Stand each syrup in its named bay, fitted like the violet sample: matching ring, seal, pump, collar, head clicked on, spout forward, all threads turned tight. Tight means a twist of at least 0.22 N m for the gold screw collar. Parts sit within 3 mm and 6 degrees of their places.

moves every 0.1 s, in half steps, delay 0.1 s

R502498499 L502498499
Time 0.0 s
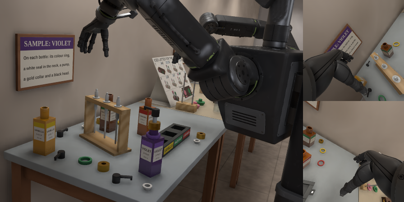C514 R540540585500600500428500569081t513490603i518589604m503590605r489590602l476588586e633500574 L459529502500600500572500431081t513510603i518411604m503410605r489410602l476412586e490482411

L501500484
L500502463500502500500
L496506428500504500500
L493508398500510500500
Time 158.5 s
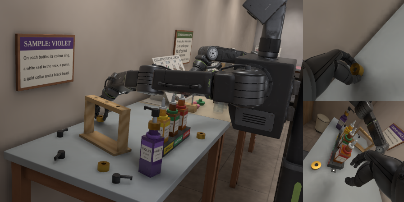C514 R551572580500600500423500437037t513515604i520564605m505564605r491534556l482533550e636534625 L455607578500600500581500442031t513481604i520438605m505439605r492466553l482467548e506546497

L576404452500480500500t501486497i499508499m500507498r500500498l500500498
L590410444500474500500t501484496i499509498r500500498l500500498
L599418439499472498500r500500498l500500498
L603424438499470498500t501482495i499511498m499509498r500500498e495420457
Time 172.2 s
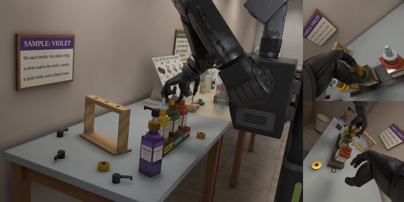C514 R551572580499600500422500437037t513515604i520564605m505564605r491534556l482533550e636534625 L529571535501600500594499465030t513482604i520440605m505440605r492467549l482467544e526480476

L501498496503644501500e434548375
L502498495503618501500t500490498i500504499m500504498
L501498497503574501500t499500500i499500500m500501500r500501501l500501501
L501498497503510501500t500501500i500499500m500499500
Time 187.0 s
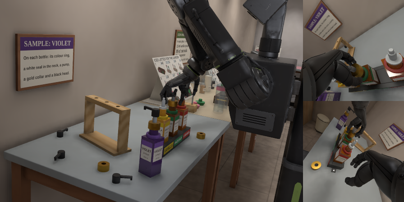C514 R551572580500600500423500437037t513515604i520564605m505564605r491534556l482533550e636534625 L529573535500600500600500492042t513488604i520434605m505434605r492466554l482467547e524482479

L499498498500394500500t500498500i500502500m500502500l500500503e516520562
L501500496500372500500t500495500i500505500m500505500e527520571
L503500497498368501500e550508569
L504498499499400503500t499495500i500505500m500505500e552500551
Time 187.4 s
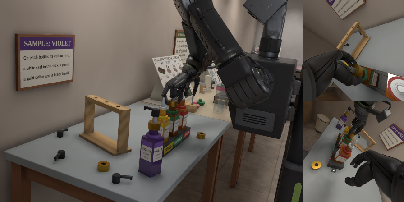C514 R551572580500600500422500437037t513515604i520564605m505564605r491534556l482533550e636534625 L528573535501600500587499549036t513486604i520437605m505437605r492466555l482467550e530483488

L504498499501444502500t500499500i499500500m501500500
L501498497t501493499i499503499m500503499r500500499l501500499
Lt502487498i499506499m500507498r500500497l501500498
Lt502483496i499508498m499509497
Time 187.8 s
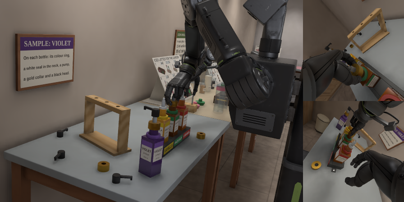C514 R551572580500600500423500437037t513515604i520564605m505564605r491534556l482533550e636535625 L529572535500600500566500575032t512483604i520439605m505438605r492466555l482467550e536483495

Ll501500498
L501498497500520500500t502482495i499509498m500509497r500500498l501500498e489502493
L501500496500564500500t502483496r499500498e460506472
L501500496500604500500r499500498l500500498e433512450
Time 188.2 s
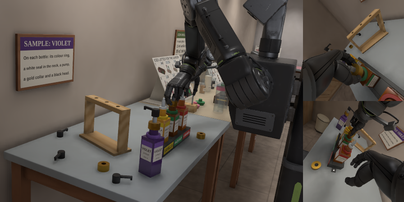C514 R551572580500600500422500437037t513515604i520564605m505564605r491534556l482533550e636535625 L529573535500600500570500572030t513482604i520440605m505440605r492466552l483467547e536483494

L501500496500630500500r500500498l500500498e423516432
L501500497500640500500
L502498499500644500500t500482496r500499498l500500498
L502498499503644501500e439510394
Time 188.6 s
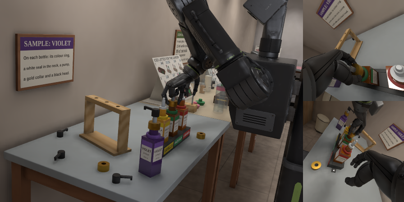C514 R551572580500600500422500437037t513515604i520564605m505564605r491534556l482533550e636534625 L529573535501600500600499507030t514483604i520440605m505440605r492466550l483467545e525484484

L501500497503644501500
L502500495502644499500t499482496r500499498l500499499e440532373
L502500495500644500500
L501498496503624501500t499490498i500505499m500505499r500500499
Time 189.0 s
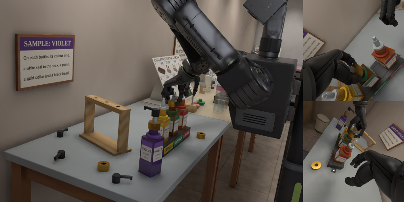C514 R551572580500600500422500437037t513515604i520564605m505564605r491534556l482533550e636534625 L529573535501600499573499432030t513483604i520440605m505440605r492465548l482467543e515487466

L501498496503580501500t500499500i500501500m500501500r500501501l500501501
L501498496503518501500t500501500i500499500m500499500e496506482
L501498497502450499500t500502500i499499500m500499500r500500501
L502500499500400500500t500502500i499498500m500498500e530468585
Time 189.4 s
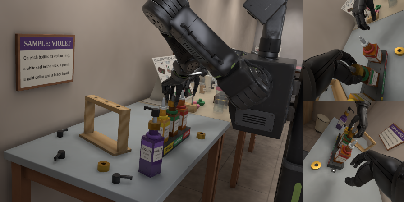C514 R551572580500600500422500437037t513515604i520564605m505564605r491534556l482533550e636534625 L529573535500600500542500409033t514484605i520439605m505438605r492465548l482467544e510492454

L502500499500370500500t500503500i500498500m500498500
L502498499501360502500t500503500i500496500m500496500e560462627
L501498497501356502500t500503500i500497500r500500502l501500501e593450628
L501498497499356503500t499501500i500498500r500502503l500500503e610450622
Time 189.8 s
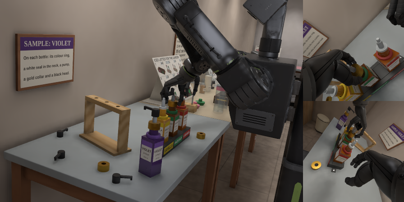C514 R551572580500600500422500437037t513515604i520564605m505564605r491534556l482533550e636534625 L529573535502600500591498458040t514487605i520435605m505435605r492465549l482467544e516487469

L501498497499354503500r500502503l500500503e572488606
L503498497499354503500t499494500i500505500m500505500r500500505l500500505e548510591
L503500497498356501500e550512582
L501500497498376501500t500495500m500505500e560502566
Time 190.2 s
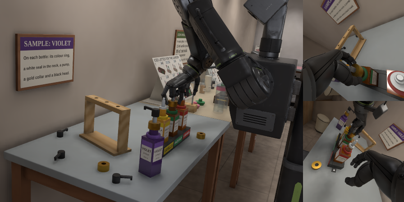C514 R551572580500600500422500437037t513515604i520564605m505564605r491534556l482533550e636534625 L529573535501600501592499539036t513485605i520437605m505436605r492466554l482468549e529483487

L504498499499420503500t500499500i500499500m501500500
Lt501493499i500502500m500502500l500500499
L501498497500486500500t502486497i500506499m500506498r500500497l501500498
Lt502482495i499509498m499509497
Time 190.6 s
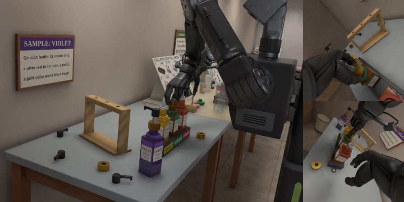C514 R551572580500600500422500437037t513515604i520564605m505564605r491534556l482533550e636535625 L529573535500600500566500575032t512483605i520438605m505438605r492466555l482467550e536483495

Lt502486497i499507499m500507498l501500498
L501498497500502500500t502485497i499508499m500508498r500500498l501500498
L501498497500520500500t503478494i499511497m500512496r500500498l500500498e489500493
L501498497500540500500t504477493i499512497r500500498l500500498e477502483
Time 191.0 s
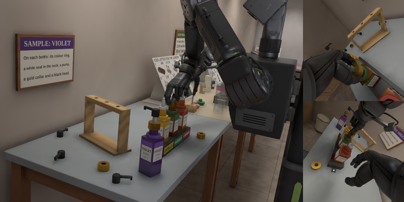C514 R551572580500600500422500437037t513515604i520564605m505564605r491534556l482533550e636535625 L529573535500600500566500575030t511482604i520439605m505439605r492466552l483467547e536483495

L501500497500556500500t504476493m499512496r500500498l500500498e463506475
L501500497502564499500i499512497r499500498e458508471
L501498497502566499500t501475492i498513497r499500498l500499498e459508468
L501498497502566499500t501473492i498514497m500512496r500499498
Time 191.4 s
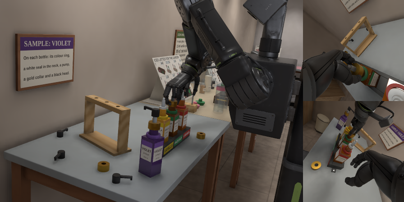C514 R551572580500600500422500437037t513515604i520564605m505564605r491534556l482533550e636534625 L529573535500600500586500551029t514482604i520440605m505441605r492466549l483467545e531483491

L501498497501566502500t501471490i498515496m500513495e495486468
L501500497501566502500r500499499l500499499e508478468
L501500497500566500500t502469489i499516496m500514495
L501498497500566500500t502469488i499516495r499499499
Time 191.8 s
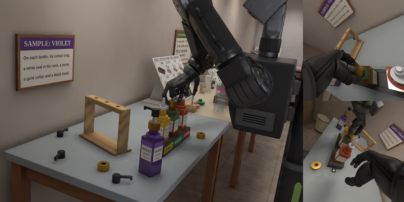C514 R551572580500600500423500437037t513515604i520564605m505564605r491534556l482533550e636534625 L529573535500600500599500515029t513482604i519440605m504441605r492465548l482466543e529482486

L499498498500566500500t502468488i499517495m500515494l500499499
L499498498500566500500i498517495
L501498497500566500500
L501500497500566500500e450522444
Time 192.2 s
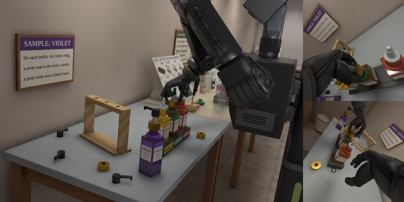C514 R551572580500600500422500437037t513515604i520564605m505564605r491534556l482533550e636534625 L529573535500600500597500477029t512482604i520440605m505441605r491464547l482465542e526481479

L501500497502566499500e437538437
L501498497502566499500
L501498496502566499500
L501498497500566500500
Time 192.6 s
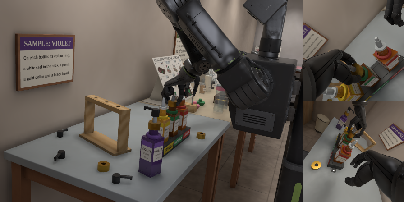C514 R551572580500600500422500437037t513515604i520564605m505564605r491534556l482533550e636534625 L529573535500600500582500443029t512482604i520440605m504441605r491464547l482465542e517485469

L501498497500566500500
L501498497502566499500
L501498497502568499500e480520444
L501498497503566501500t497467487m501513495
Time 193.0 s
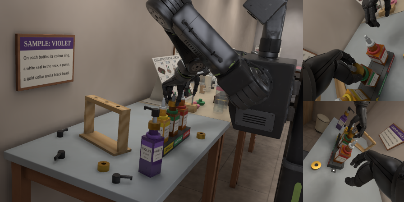C514 R551572580500600500422500437037t513515604i520564605m505564605r491534556l482533550e636534625 L529573535500600500555499416028t517482605i519440605m504442605r491464547l482465542e512490459

L501498497503552501500
L502498499500500500500t492468487i499518495m501511496
hold
Lt490468487
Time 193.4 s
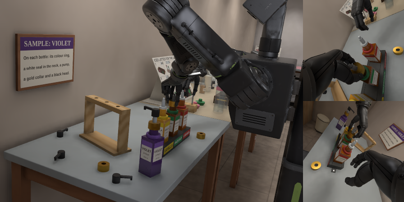C514 R551572580500600500422500437037t513515604i520564605m505564605r491534556l482533550e636534625 L528573535500600500538500408028t519481604i519439605m504443605r491464547l482465542e510492453

hold
hold
Lt494469488i499517495
Lt495485496i500509498m500506498
Lt501500500i500500501m500501500
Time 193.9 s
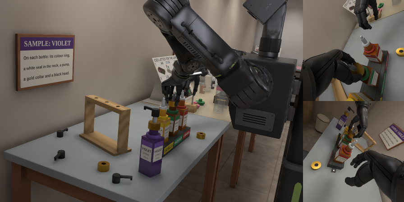C514 R551572580500600500422500437037t513515604i520564605m505564605r491534556l482533550e636534625 L528573535500600500543500410028t517481604i519439605m504442605r491464547l482465542e510491454

Lt500501500i500499500m500499500
Lt500501500i500499500m500498500
L503500497t499501500i500498500m500497500
Lt499502500i500497500m500497500
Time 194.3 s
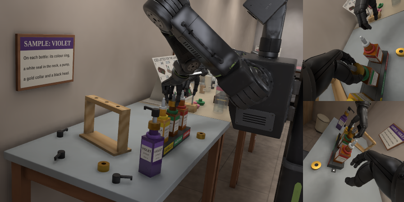C514 R551572580500600500422500437037t513515604i520564605m505564605r491534556l482533550e636534625 L529573535500600500543500410033t518484605i519437606m504440605r491464547l482465542e510491454

Lt497506500i500494500m501494500r500502502l500501501
Lt496504500i501497500r500502505l500502504
Lt497502500i501500500m501497500r500502505l500501503
Lt498500500m500498500l501501505
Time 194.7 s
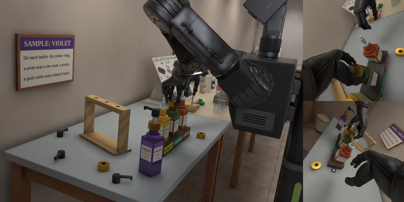C514 R551572580500600500422500437037t513515604i520564605m505564605r491534556l482533550e636534625 L529573535500600500542499409043t514488605i519432606m505434605r491466550l481466545e510491454

L501486497t499502500i500499500m500497500
L501464497r501500502l501501503
L501434497e533464469
L501406497r500500502l500500501e542458457
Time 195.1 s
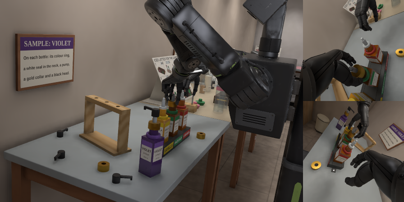C514 R551572580500600500422500437037t513515604i520564605m505564605r491534556l482533550e636534625 L529570535500600500542499409046t513490605i520432606m505432605r492467553l482467549e511490453

L501398497e541462455
L501410497l500500501
L501438497r500499501
L501466497
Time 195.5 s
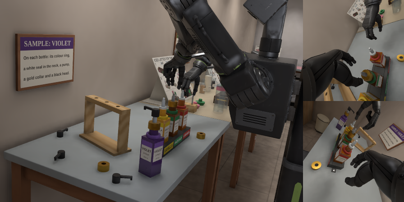C514 R551572580500600500422500437037t513515604i520564605m505564605r491534556l482533550e636534625 L529554535500600500542500409046t513490605i520432606m505431605r492467555l482467550e518484446

hold
hold
hold
hold
B495500500
